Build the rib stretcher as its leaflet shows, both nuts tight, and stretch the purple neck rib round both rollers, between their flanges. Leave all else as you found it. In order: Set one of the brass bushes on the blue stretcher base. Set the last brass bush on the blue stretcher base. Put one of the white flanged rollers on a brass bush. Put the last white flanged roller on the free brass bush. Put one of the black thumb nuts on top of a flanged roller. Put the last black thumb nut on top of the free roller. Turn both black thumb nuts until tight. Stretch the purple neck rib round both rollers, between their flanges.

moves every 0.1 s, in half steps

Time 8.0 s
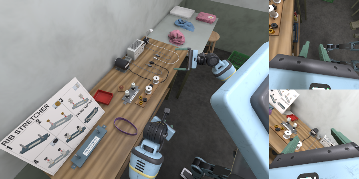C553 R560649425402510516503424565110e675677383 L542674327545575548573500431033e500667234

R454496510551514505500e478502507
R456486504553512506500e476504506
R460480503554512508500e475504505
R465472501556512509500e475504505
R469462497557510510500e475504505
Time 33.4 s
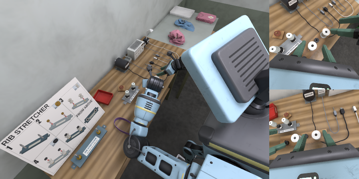C553 R541677422443576532549500587056e644648433 L523676399499575566600500502057e501666296

L501550498
L501556498
L501544498
L501526498
L500508500500502500500
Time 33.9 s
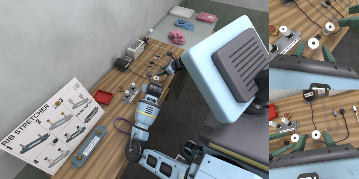C553 R541677422443576532549500587056e644648433 L523687399499575566600500501057e502672293

L500500500
hold
L502502501
L500516510
L500528518
L499530520
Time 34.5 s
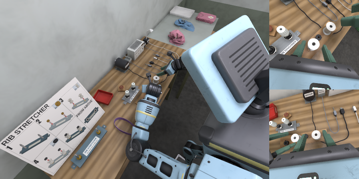C553 R541677422443576532549500587056e644648433 L523690401500575566600500501057e504673294

L499526517
L500524513
L501520511
L499512507
hold
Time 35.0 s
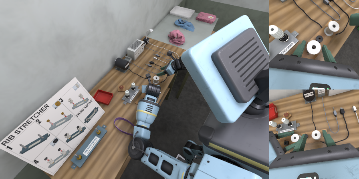C553 R541677422443576532549500587056e644648433 L523696405500575566600500501057e506674296

hold
L500500500502500501484
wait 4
L500500500500500500494
hold
hold
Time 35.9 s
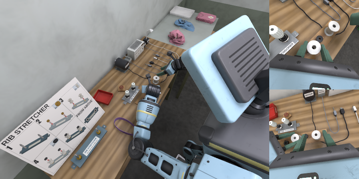C553 R541677422443576532549500587056e644648433 L523696405499575567600500501044e506674295

R503524497 L500474500
R505548497 L495450496500498500500
R505556497 L479444478500490500500
R503548500 L461454456497484500500
R500528500 L445464437500478500500
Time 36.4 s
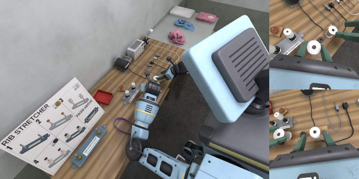C553 R542688422443576532549500587056e646653432 L518685400495575566600500507044e502671293

L437474428500474500500
L435480424500472500500
L435480424500472500500
L434480423498472499500
L434480423498472499500
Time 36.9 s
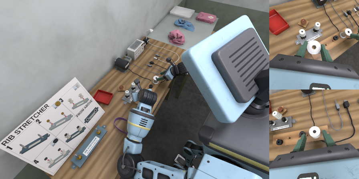C553 R542689422443576532549500587056e646653432 L501679379478575563594500533044e494671277

L434480423500472500500
L434480423499472502500
L435480424499472502500
L437480423500472500500
L435480421500472500500
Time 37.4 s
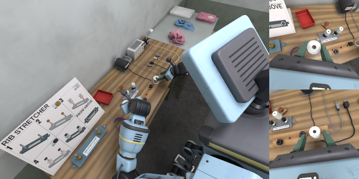C553 R542689422443576532549500587056e646653432 L483673357462575555582500557044e489669260

L435480421500472500500
L437480425500472500500
L442482429497474500500
L453486444497480500500
L466488459500486500500
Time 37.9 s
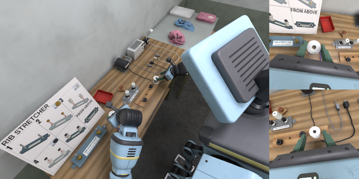C553 R542689422443576532549500587056e646653432 L466668337450575543566500575044e487664246

L484494479
L497498495500498500500
hold
hold
R491516505
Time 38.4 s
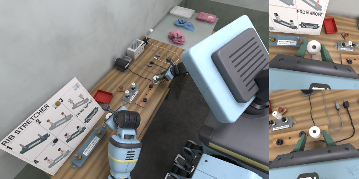C553 R542689422443576532549500587056e646653432 L464667335449575542564500577044e487664244

R484530510 L500500500
R484532510
R487528510
R488524508
R489520507
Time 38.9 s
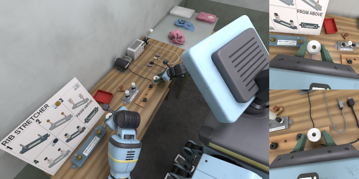C553 R538696424443576532549500587056e643657430 L464667335449575542564500577044e487664244

R495512503
hold
hold
R500500500501500498484
hold
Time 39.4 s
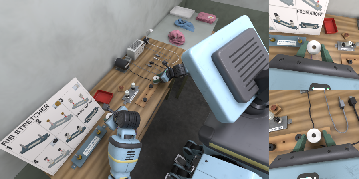C553 R537698425443576532549500587052e643658430 L464667335449575542564500577044e487664244

hold
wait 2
R500500500499500502494
hold
hold
R500474500e495482506
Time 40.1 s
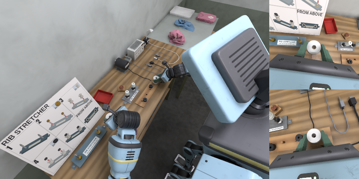C553 R537698425443576532549500587044e643658430 L464667335449575542564500577044e487664244

R497448495 L500502500
R479440472500496500500
R462450446500490500500
R449460427500484500500
R442470419500482500500
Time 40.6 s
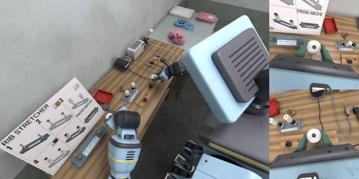C553 R530685414441576528543500591044e633654431 L464668335449575542564500577044e487664244

R440472415500482500500e418498487
R441474414500482500500e416492483
R440472412500482500500e415492477
R440474415500482500500
R442474416500482500500
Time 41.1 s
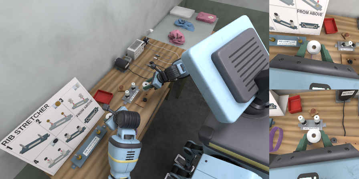C553 R514677391437576517526500596044e610653425 L464668335449575542564500577044e487664244

R442474416500482500500
R443472418500484500500
R446474420499484502500
R457480436499486502500
R470486458500492500500
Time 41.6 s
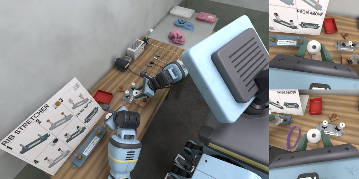C553 R499670369435576507511500599044e590651415 L464668335449575542564500577044e487664244

R485492477500496500500
hold
hold
hold
B501501501
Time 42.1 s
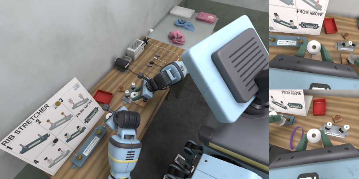C553 R497669366435576506510500600044e588650413 L464668335449575542564500577044e487664244

B504504510
B510511527
B517518544
R493502496 B522524555
B523526560
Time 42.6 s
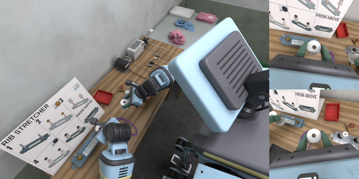C553 R479669350435576498497500600044e564650408 L451668315444575535554500584044e484664228

B522525558
L503498500 B519521549
B513514534
B506506516
hold
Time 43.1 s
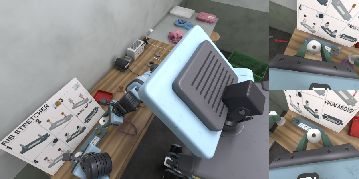C553 R458670325436576488482500598044e533650396 L436668286440575527540500592044e483664206

hold
hold
hold
hold
hold
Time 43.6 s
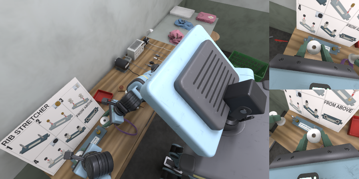C553 R460670326436576488482500598044e534650396 L437668287439575527540500592044e483664206

hold
R475510496 L477510509
R450522491 L452522519
R439528489 L441528524
R443526491 L446526523
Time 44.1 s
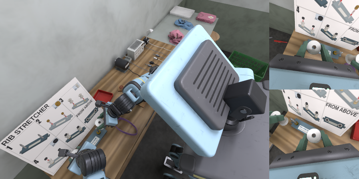C553 R451674325436576488482500598044e531651391 L428672290440575526540500592044e482665210

R459524494 L463524516
R478522496 L479522508
R492522499501500502500 L491524504
R499526498 L498526501
R500528500 L502526499
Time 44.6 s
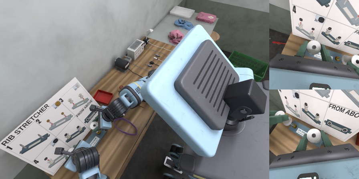C553 R445681323436576488482500598044e530653387 L422679293439575526540500592044e483667212

R501528502 L502528499
R501538502 L500540500
R498548501 L500548500
R500546500 L500544500
R500532500 L500532500
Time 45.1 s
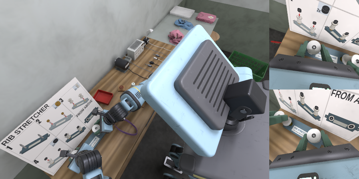C553 R445691323436576488482500598044e532659387 L422689293440575526540500592044e486671211

R501516502 L500516500
hold
R500502500
hold
R500502500500500500516 L500500500500500500516
hold
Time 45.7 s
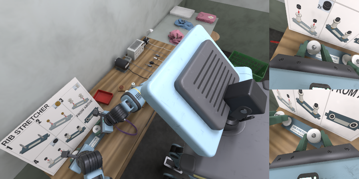C553 R445693324436576488482500598045e533660387 L422692293439575526540500592048e486672211

hold
hold
R502496499 L502498499
R513478501 L513480494
R527458508 L525462494
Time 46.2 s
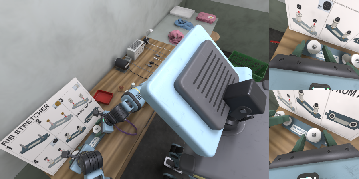C553 R446692324436576488482500598060e533659388 L423690292439575526540500592060e486672210

R546456527503496493500 L537458508500494493500
R560468548505490489497 L544466528499488484496
R567482565507486485500e538476571 L547478550497484478500e472488568
R570492576507486483500e546476573 L551490562494482475497e466474577
R571496577507486483500e551478569 L552492564496480473500e466462577
